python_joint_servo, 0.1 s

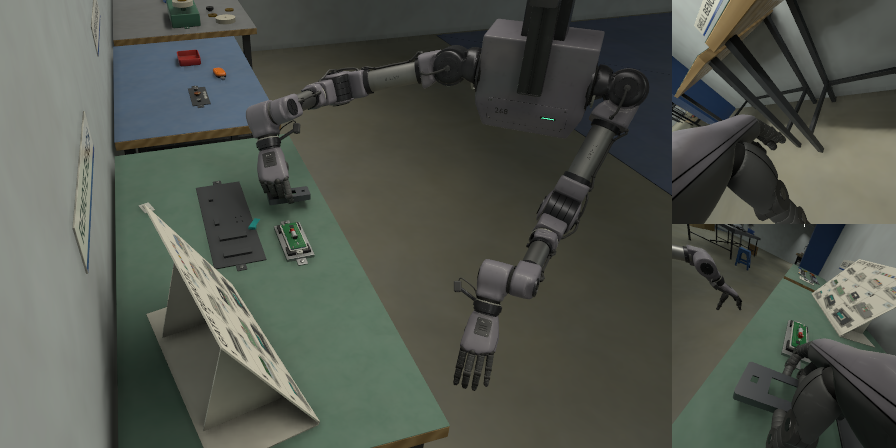R joints 10 71 92 97 -74 -26, 460 -531 826, -13 15 -98, 86 51 -3, 24, tips 15 20 108, 23 74 109, 5 44 66, -11 40 58, -27 38 53. L joints 27 -14 65 163 55 -172, 623 26 596, 0 0 -100, -100 -1 0, 96, tips 15 12 123, 26 -105 124, 5 -106 125, -16 -106 122, -40 -102 103. Torso joints 277. Base. Camera 1644 136 1673, -75 -33 -57, -41 91 0
right.servo_j([0.177, 1.245, 1.600, 1.692, -1.293, -0.457])
right.gripper.move(0.024)
right.move_thumb(0.015, 0.020, 0.108)
right.move_index(0.023, 0.074, 0.109)
right.move_middle(0.005, 0.044, 0.066)
right.move_ring(-0.011, 0.040, 0.058)
right.move_little(-0.027, 0.038, 0.053)
left.servo_j([0.466, -0.241, 1.129, 2.847, 0.964, -3.010])
left.gripper.move(0.096)
left.move_thumb(0.015, 0.012, 0.123)
left.move_index(0.026, -0.105, 0.124)
left.move_middle(0.005, -0.106, 0.125)
left.move_ring(-0.016, -0.106, 0.122)
left.move_little(-0.040, -0.102, 0.103)
torso.move(0.277)
base.move(0.000, 0.000, 0.000)

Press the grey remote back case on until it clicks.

right.servo_j([0.178, 1.244, 1.599, 1.693, -1.294, -0.457])
right.gripper.move(0.009)
right.move_thumb(0.016, 0.024, 0.108)
right.move_index(0.023, 0.069, 0.108)
right.move_middle(0.005, 0.044, 0.064)
right.move_ring(-0.011, 0.041, 0.057)
right.move_little(-0.027, 0.039, 0.053)
